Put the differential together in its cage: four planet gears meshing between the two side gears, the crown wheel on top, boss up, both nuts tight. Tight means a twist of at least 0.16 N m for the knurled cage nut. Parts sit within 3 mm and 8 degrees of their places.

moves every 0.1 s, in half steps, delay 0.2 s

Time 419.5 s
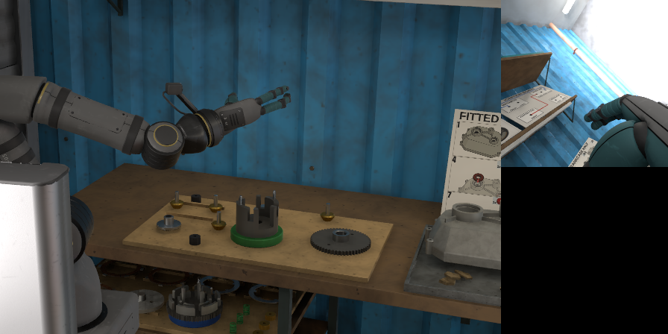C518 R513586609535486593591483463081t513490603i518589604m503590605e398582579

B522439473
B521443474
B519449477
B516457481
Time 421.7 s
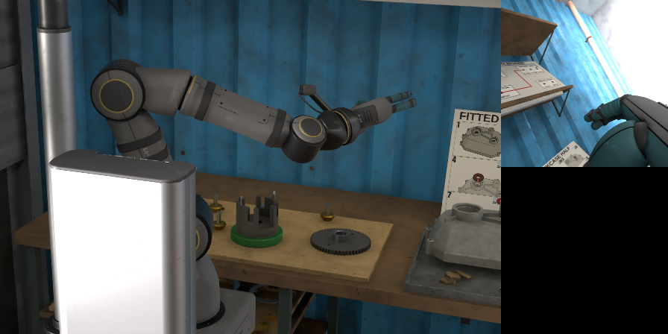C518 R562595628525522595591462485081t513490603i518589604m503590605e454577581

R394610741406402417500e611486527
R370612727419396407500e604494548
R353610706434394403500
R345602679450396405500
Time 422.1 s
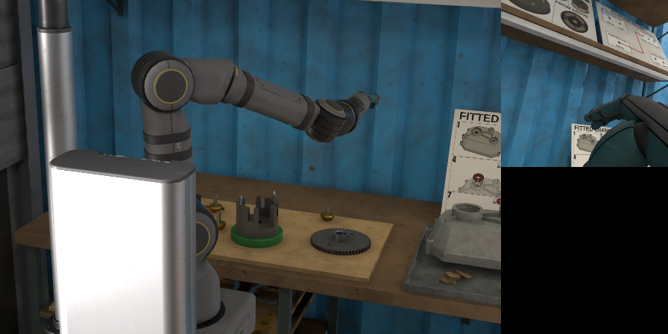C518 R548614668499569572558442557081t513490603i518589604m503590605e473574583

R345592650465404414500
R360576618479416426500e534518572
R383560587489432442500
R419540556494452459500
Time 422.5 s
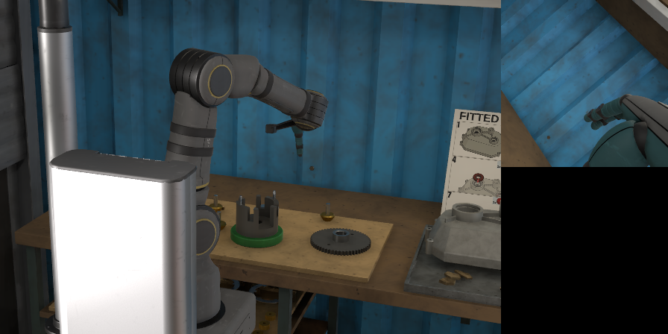C518 R523632698507587549482453586081t513490603i518589604m503590605e484576596

R455522530497474477500
hold
R495502503
hold
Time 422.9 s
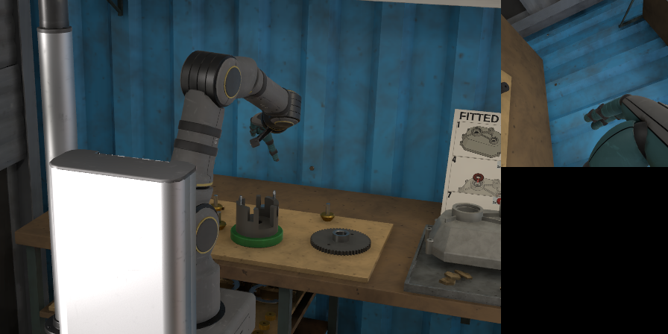C518 R510638708514587548450465579081t513490603i518589604m503590605e485577601

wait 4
R502500500
hold
hold
R504500511487500504500t500503501i500497501m500497500
R507506523474498508500t500505501i500495501m500495500
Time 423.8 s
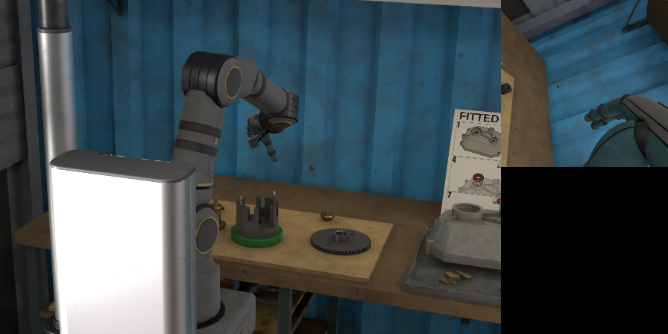C518 R510639708514587548449465579081t513490603i518589604m503590605e485577601

R512530542456498511500m500495500
R514562555445500514500t500505500i500495500m500495500
R514598551445502514500t500506501i500497501m500498500
R512620540453502513500t500517502i500490502m500495501
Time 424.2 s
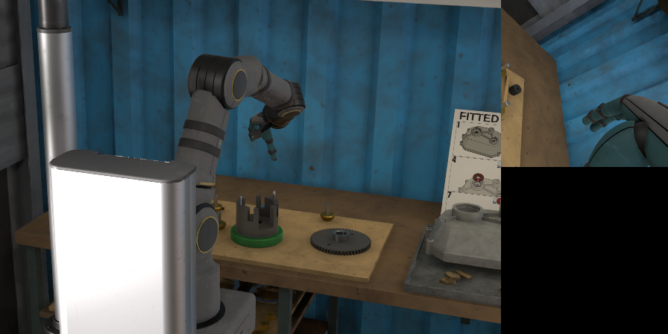C518 R511643713508595529450479584076t513495604i518583605m503584605e489582612

R508626526466500509500t499500500i500499500m500499500
R505618517475500506500t500496499i500501499m500499500
R503592509483500504500
R501564504490500502500
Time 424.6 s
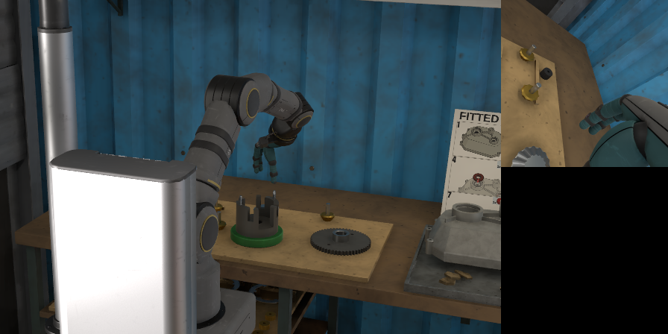C518 R512664718501600505451497587067t512501605i518579606m503582605e494595627

R502534502
hold
hold
hold
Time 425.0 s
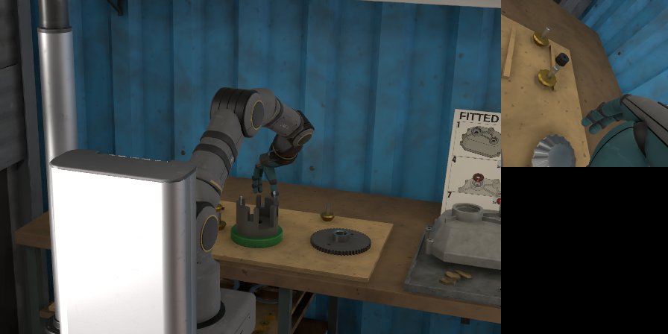C518 R512673719500600500451500587072t513497604i518581605m503582605e496600631

R500512500
R500526500
R500538500
R500542498e500514512
R500534500
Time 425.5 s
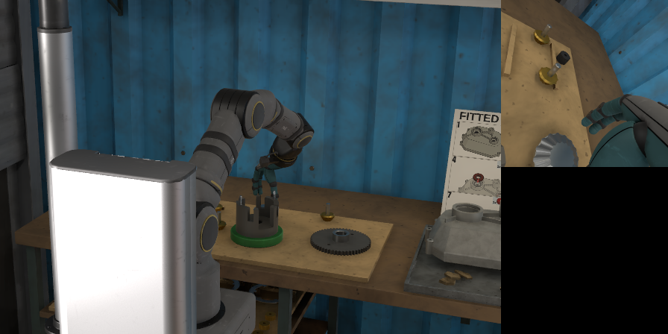C518 R512675719500600500451500587072t513497604i518581605m503582605e496601631

R500524500
R500512500
hold
hold
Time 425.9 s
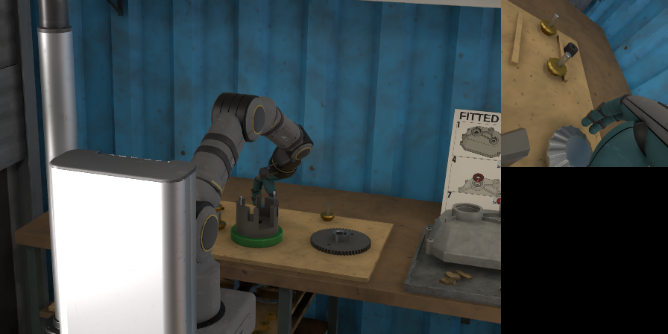C518 R512681719500600500451500587072t513497604i518581605m503582605e496603633

hold
Rt500503500i500497500m500498500
Rt500509500i500492500m500492500
Rt500513500i500488500m500488500
Rt500511500i500490500m500489500
Rt500505500i500498500m500499500
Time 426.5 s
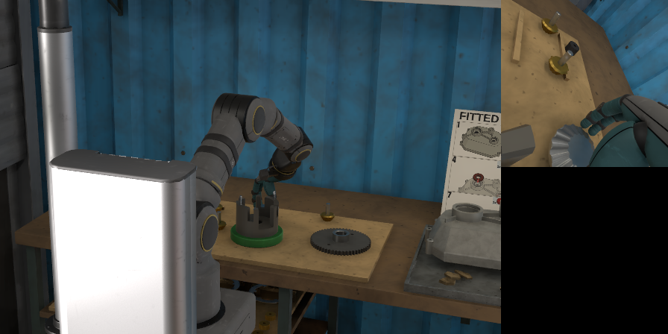C518 R512681719500600500451500587058t513504604i518574605m504575605e496603633

Rt500510500i500496500m500501500
Rt501518499i500491500m500498499
Ri499489499
Rt502519498i499485499m500492499
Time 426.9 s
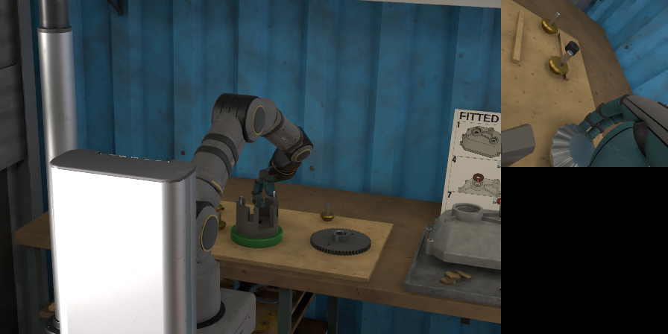C518 R512682719500600500451500587052t512508605i518572605m503573605e496603633

hold
Rt501519497
hold
hold
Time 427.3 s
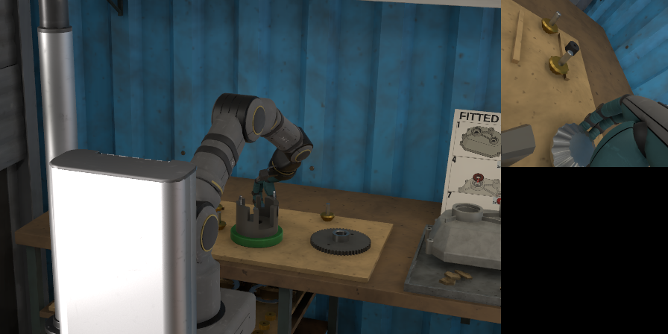C518 R512682719500600500451500587051t513508605i518571605m503571605e496603633

hold
hold
R500496498
hold
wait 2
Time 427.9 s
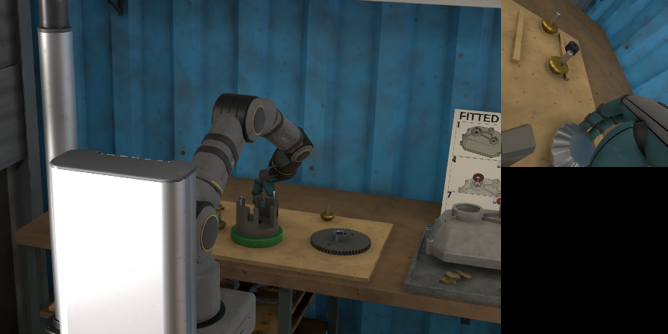C518 R512681718500600500451500587051t513508604i518571606m503571605e496603633

R500486500
R500470498
R499438492500502500500
R498408484
R497382469
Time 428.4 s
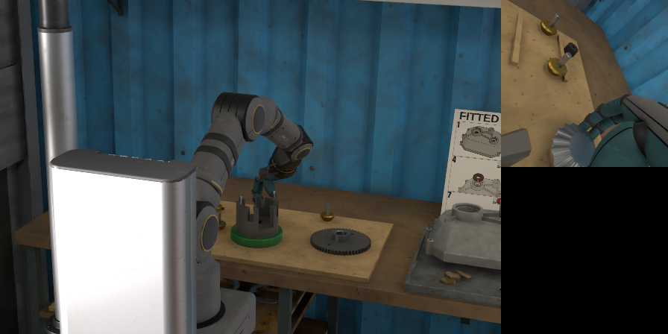C518 R512679718500600500451500587051t513508604i518571606m503571605e496601632

R493372452500502500500
R489382427500504500500
R484404406
R482442390498504502500
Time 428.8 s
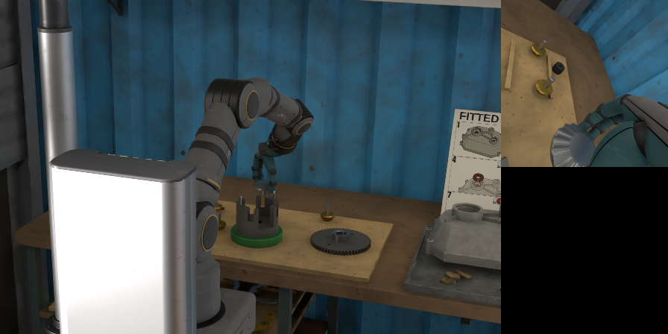C518 R511659713501600501452500588051t513508604i518571606m503571605e491589622

R481476386498504502500
R486502405498504502500
R490512432
R496512463
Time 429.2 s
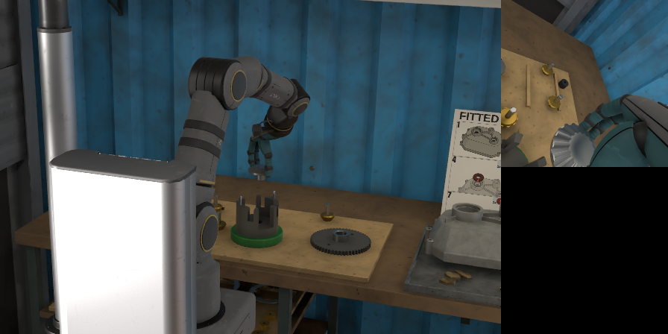C518 R508650695500600501455500589051t513508604i518571606m503571605e485579606

hold
hold
hold
hold
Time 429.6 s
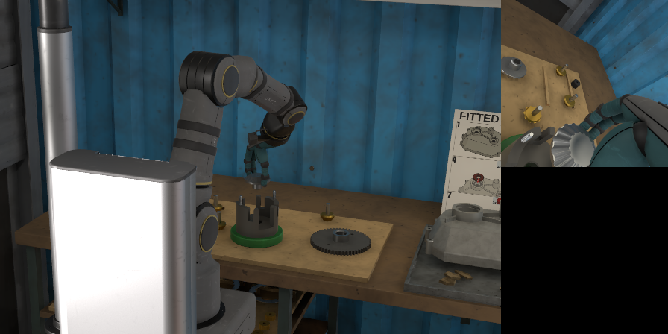C518 R507652688500600500455500590051t513508604i518571606m503571605e484578603

hold
hold
R502500500
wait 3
R500512500
R502528500502500502500
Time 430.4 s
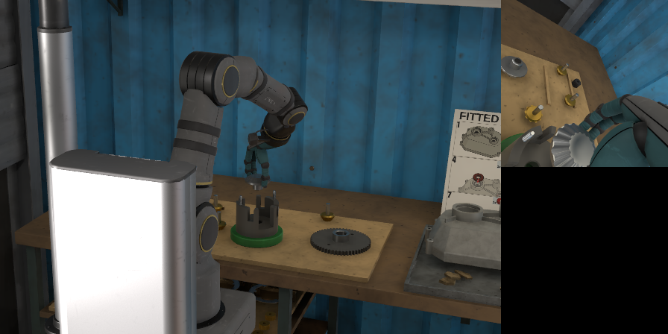C518 R507652688500600500455500589051t513508604i518571606m503571605e484578603

R502552498
R502568498
R500576498
R500576500
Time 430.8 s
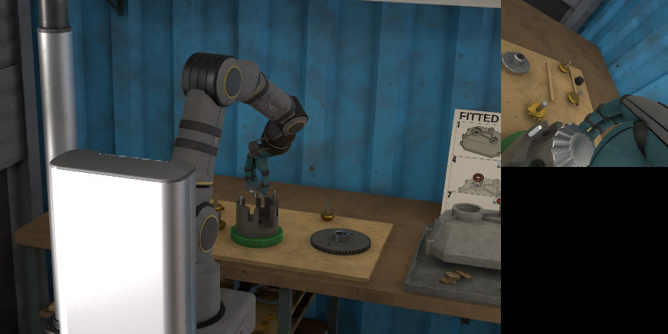C518 R507660688499600501455499590051t513508604i518571606m503571605e486579605

R500560500
R502544498
R502530498
R500524500
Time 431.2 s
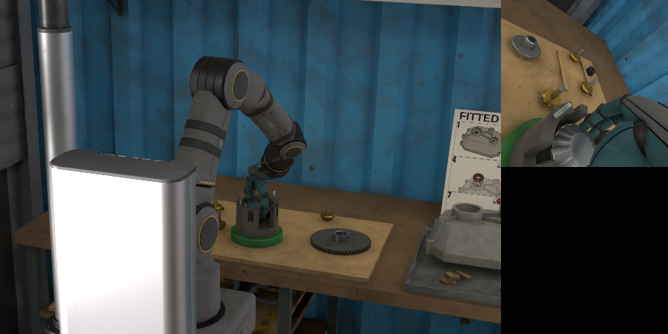C518 R507671688499600500455499590051t513508604i518571606m503571605e489581610

R500520500
R500514500
hold
hold
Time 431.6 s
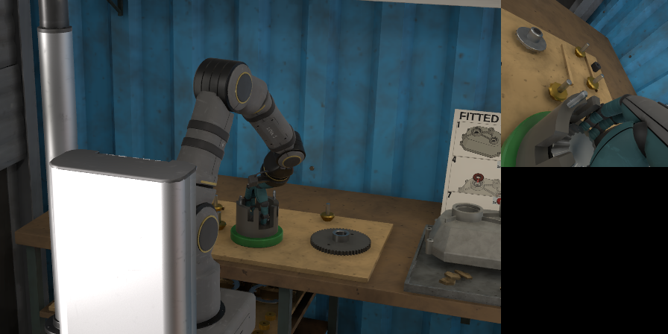C518 R507675688499600501455499589051t513508604i518571606m503571605e490582611

hold
R502502500t500510500i500493500m500497500
Rt501500500i500499500m500499500
Rt500499500i500501500m500501500
Rt500499500i500502500m500502500
Rt500499500i500502500m500503500
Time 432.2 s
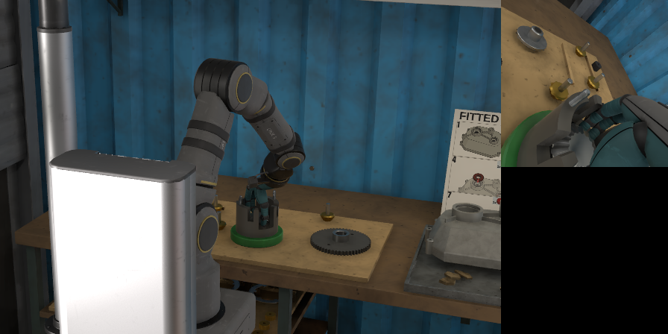C518 R507675688499600501455499589053t513506605i518572606m503571605e490582611

Rt500498500i500503500m500504500
Rt500494500i500505500m500506500
Rt500494500m500506500
Rt500494500m500506500
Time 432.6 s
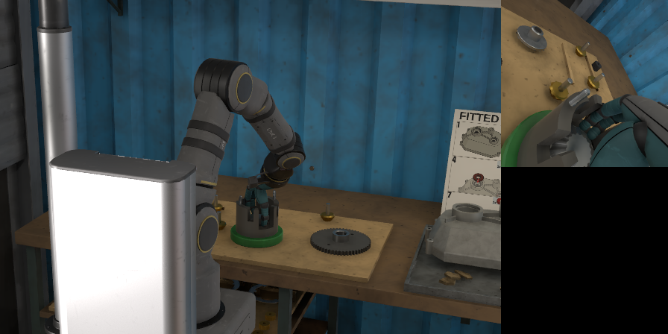C518 R507675688499600501455499589057t513505604i518575606m503574605e490582611

Ri500499500
R500494500t500499500i500499500m500501501
R500482500t500505500i500498500m500498500
R500462500t500513501i500494501m500494500
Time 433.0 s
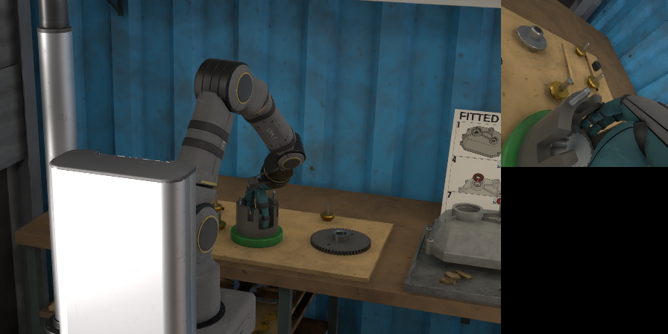C518 R507675688499600501455499590067t513499605i518578606m503580605e490582611

R502442500t501520500i499490501m500492500
R502428500t500498500i500501500m500501500
R500422500i500505499m500503500
R500428500
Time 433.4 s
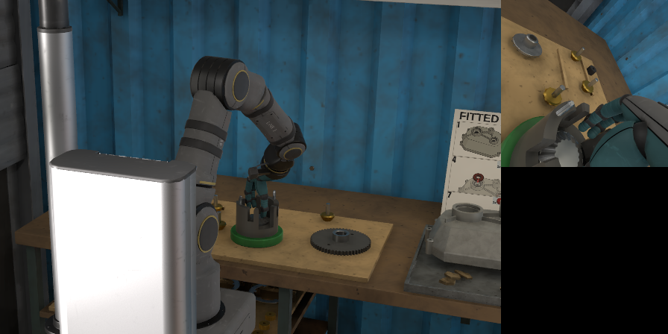C518 R507667688499600501455499589047t513513605i517571607m503574605e488580608

R500444500
R502462500
hold
hold
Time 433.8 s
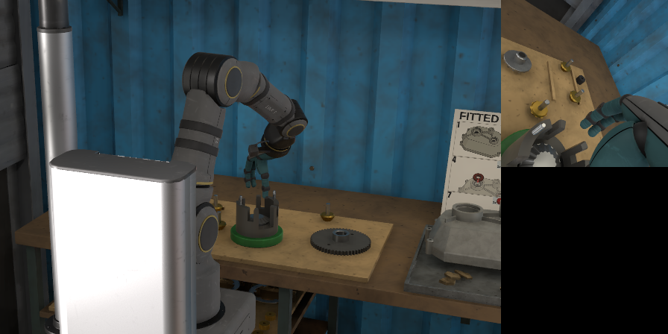C518 R507656688499600501455499589063t513502605i518577605m503577605e485578604

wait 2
Rt500499500m500499500
Rt500497500i499503500m500488497
Rt500493500i497507500m500473486
Rt500490499i496508500m501463467
Rt500491498i496508498m502473463
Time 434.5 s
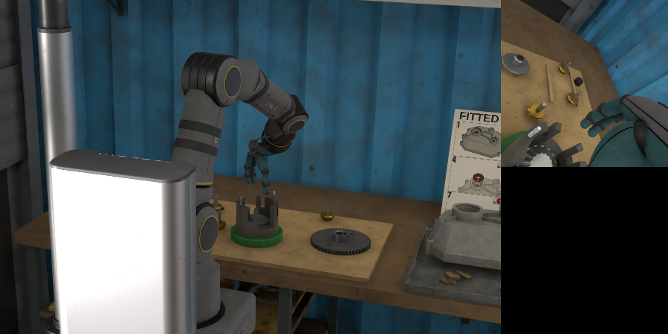C518 R507655688499600501455499590062t513500605i517579605m503570604e485578604

Rm501487476
hold
Rm500499495
hold
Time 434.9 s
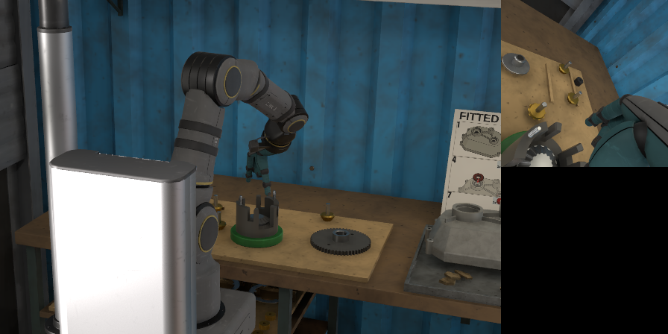C518 R507655688499600501455499589059t513490603i513586605m505538567e485578604

hold
hold
hold
R516496513503492492500t500510501i500495500
R536494528507484483500t500515501i500490500
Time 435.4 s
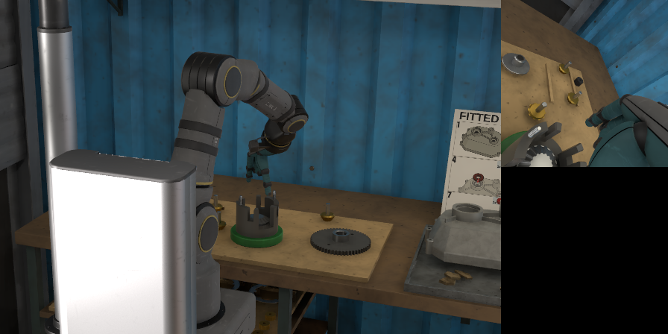C518 R507655688499600501455499589059t513490603i513586605m505537563e485578604

R567492549511472469500t500516501i500489500
R593496567512462459500t500507500
R610502577512458451500t500503500i500501499
R613512580510456449500t500509500i500497500m500500499e541556575
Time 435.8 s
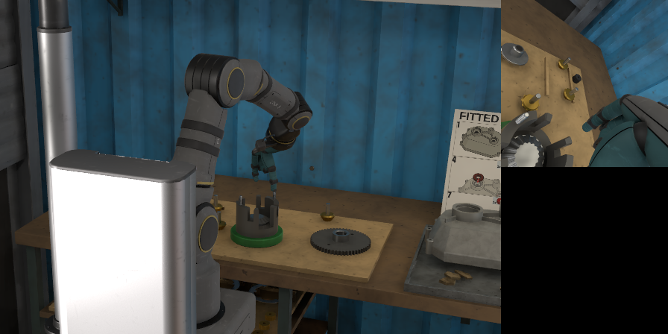C518 R514654693510599505446501584039t513504604i513574606m505537563e489581610

R609526579508458447500t500503500i500498500
R604540575507458444500t500505500i500494500
R593562567503458442500t501511499i501487499m500500498
R580574557499462441500t500498500i500499500m501500500
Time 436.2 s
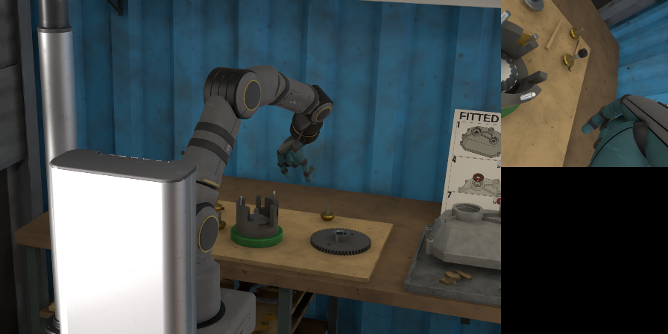C518 R534657707536592516428517568032t513510604i513572605m505537562e496592623

R554570541499470451500m500500501
R533552525500480464500
R515530510
R506514503500496490500i500501500
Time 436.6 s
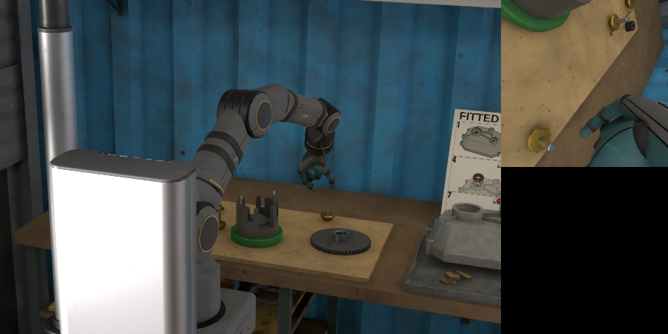C518 R548668717558577526424540551031t513510604i513569605m505537562e500602630

hold
hold
hold
R503514496
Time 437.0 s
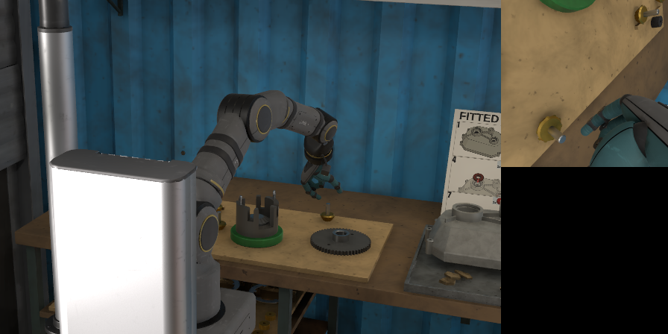C518 R549671717563573527426545549033t513508604i513570605m505537563e499602631

R507526493
R519526485
R532514479
R541506472
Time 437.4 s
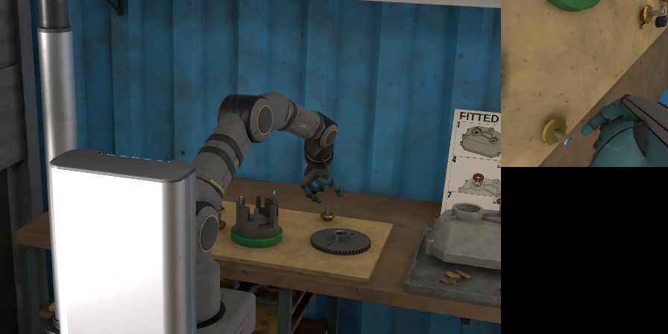C518 R550674716563573527426545549033t513508604i513570605m505537563e500603631

R543502472
R536502477
R525498484
R505494497
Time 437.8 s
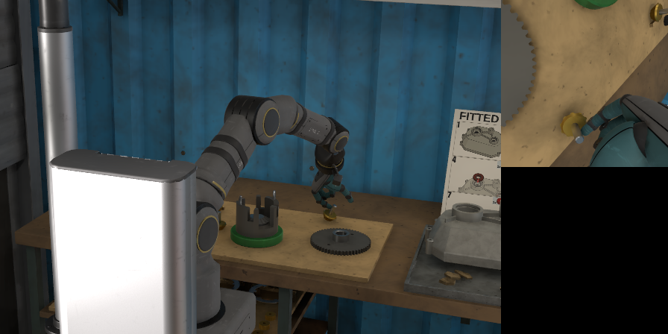C518 R557675712563573527426545549033t513508604i513570605m505537563e504603629

R484488510
R471490520
R466496523
R473506518
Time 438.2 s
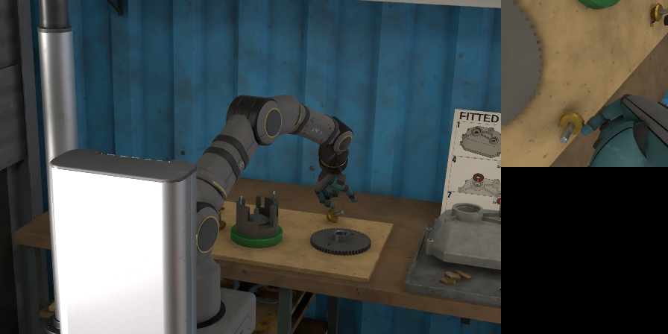C518 R556674713563573527426545549033t513508604i513570605m505537563e503603629

R480514513
R491514505
R496508501
hold
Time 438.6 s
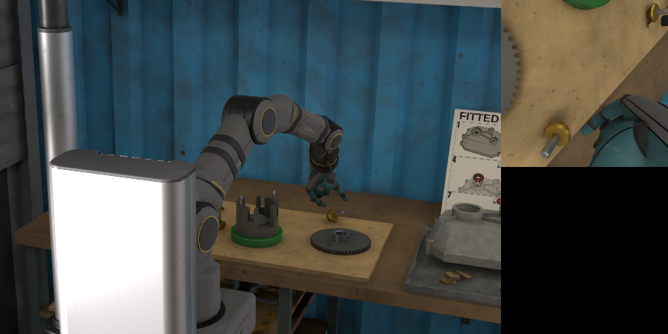C518 R552675715563573527426545549033t513508604i513570605m505537563e502603630

R500500500
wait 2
R502506498500504500500
R502514498500506500500
R503524496500508500500
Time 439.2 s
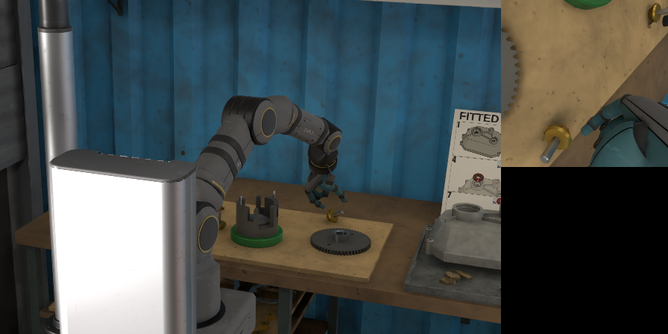C518 R552676715563573527426545550033t513508604i513570605m505537563e502603631

R505528497
R505526495500504500500
R505520497
R502512498
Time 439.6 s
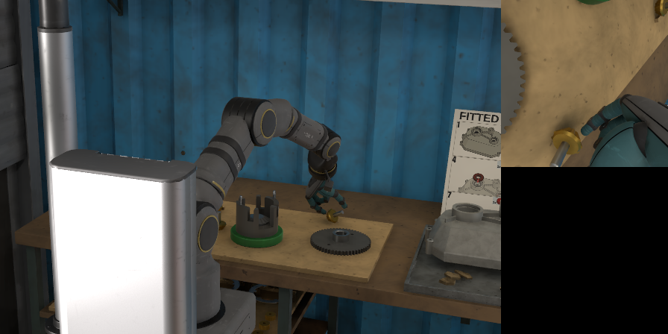C518 R553680715564573525428545552033t513508604i513570605m505537563e502605631

R502506498
hold
hold
hold
Rt500506500i500495500
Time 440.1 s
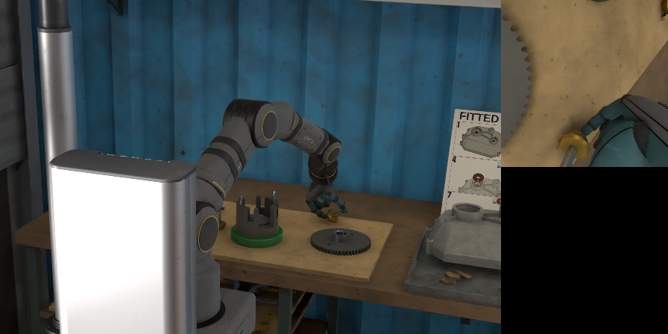C518 R553682714564573524428545553033t513508604i512570605m505537563e502605631

hold
Ri500495500
Rt500499500i500495500
Ri500495500
Rt500503500i500497500
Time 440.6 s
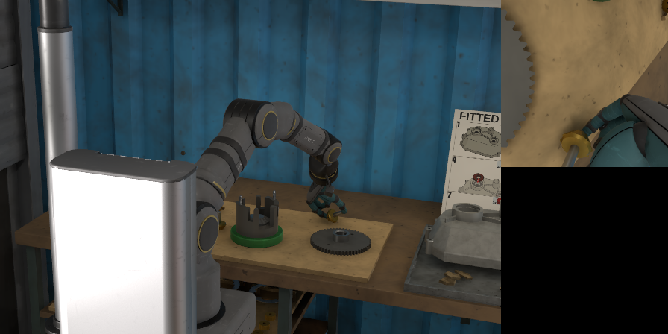C518 R553682714564573524428545552028t512510604i513564605m505537563e502605631

Rt501509499i501495499m500500498
Rt501513499i501492499m500500497
Ri501491498
Rt501513498i501489498m500500497
hold
